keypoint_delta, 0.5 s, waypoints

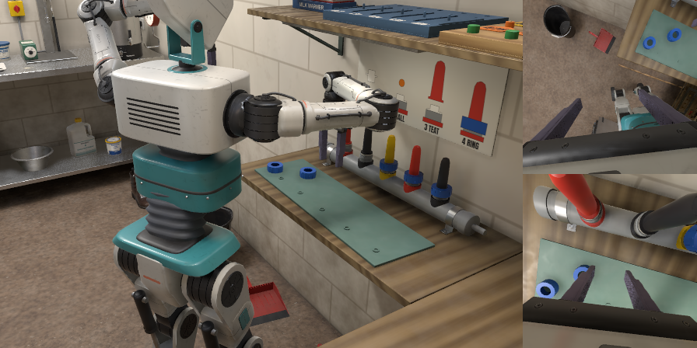R 221 634 1490, 0 100 0, 57 0 -82, 67. L -218 393 1567, 0 100 0, 85 0 -53, 128. Base. Camera 718, 0 42 91, 100 1 0

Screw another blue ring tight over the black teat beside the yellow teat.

R434528542471499471525501532 L499500500 B500500500
